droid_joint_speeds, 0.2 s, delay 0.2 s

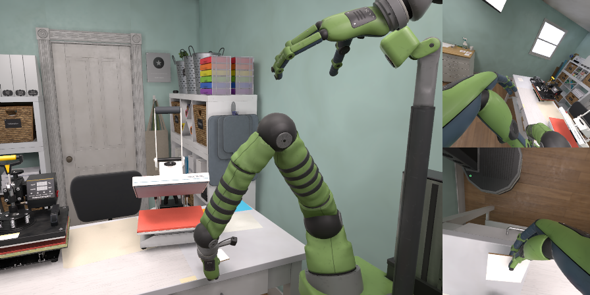R joints -43 44 -61 130 -23 32 -55, 371 -438 63, -37 -85 -38, 15 35 -92, 0, tips 14 33 146, 23 46 144, 6 49 144. L joints -73 -13 -14 84 -25 66 72, 351 23 713, 3 -77 -64, -100 -4 0, 118, tips 15 27 141, 23 -110 144, 6 -110 144. Torso joints 536. Camera 758 545 681, -38 -90 -18, -92 39 0

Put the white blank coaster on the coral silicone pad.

[0.09, -0.15, -0.05, -0.18, -0.09, 0.15, -0.18, 1.00, 0.003, 0.006, -0.001, 0.003, 0.006, 0.004, 0.000, 0.000, 0.000, 0.00, 0.00, 0.00, 0.00, 0.00, 0.00, 0.00, 0.00, 0.000, 0.000, 0.000, 0.000, 0.000, 0.000, 0.000, 0.000, 0.000, 0.000]
